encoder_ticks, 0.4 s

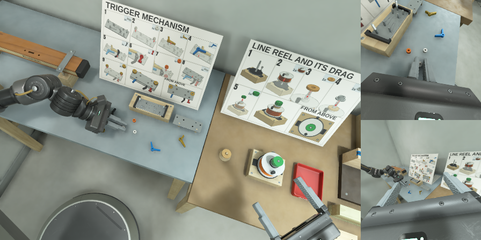R joints 20 66 -6 89 -52 49 -134, 527 -409 306, 41 91 -7, 91 -41 3, 110. L joints 20 29 -35 106 -52 -29 -135, 488 83 22, 38 -67 -64, -87 -49 0, 11. Torso joints 830. Base. Camera 309 -231 843, 37 18 -91, 61 -79 9
2279,2796,1978,3064,1458,2600,528,110,2272,2378,1654,3260,1453,1718,513,11,830,0,0,2048

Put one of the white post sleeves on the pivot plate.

2281,2796,1975,3062,1458,2600,526,110,2360,2378,1667,3246,1360,1753,586,0,830,0,0,2048
